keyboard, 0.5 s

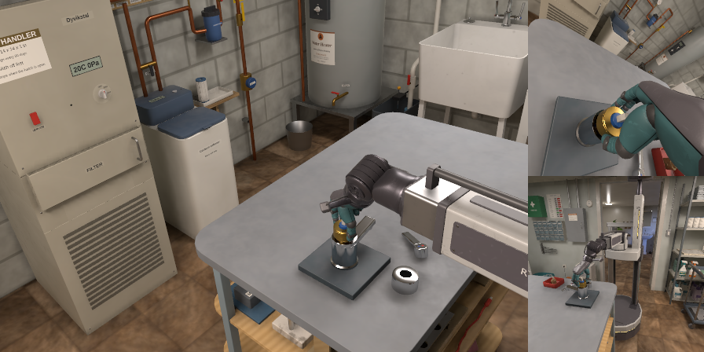R 128 679 845, 6 100 1, -23 1 97, 43, tips 15 19 122, 24 77 123, 6 77 123, -8 29 64, -17 31 57. Camera 1678, -5 53 85, 100 9 0

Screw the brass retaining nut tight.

> a1 w2 e56 thumb -2 -18 4 index 1 10 1 middle 0 9 2 ring -1 0 1
